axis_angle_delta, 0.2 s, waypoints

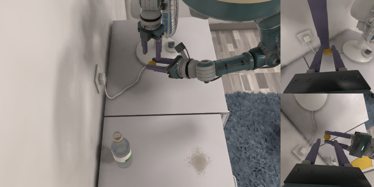R 301 91 1111, 0 0 -100, -81 59 0, 46. L 299 91 1058, 74 -53 -41, -59 -81 0, 30. Camera 303 762 1813, 5 -58 -82, -100 0 -6

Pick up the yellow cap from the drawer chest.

right position: 0.0 0.0 0.0
left position: 0.0 0.0 0.2; rotation: -0.78 -0.60 0.14 0.2; gripper: 0.0
